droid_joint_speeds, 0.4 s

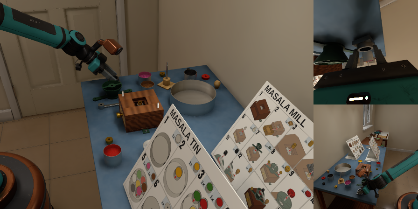R joints -20 -1 126 -55 32 82, 686 118 37, 64 -24 -73, 35 94 0, 43. Camera 364 -1056 747, 34 74 -58, 91 -41 1

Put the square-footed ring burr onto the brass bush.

[0.19, -0.12, -0.17, 0.40, 0.07, -0.60, 0.70]
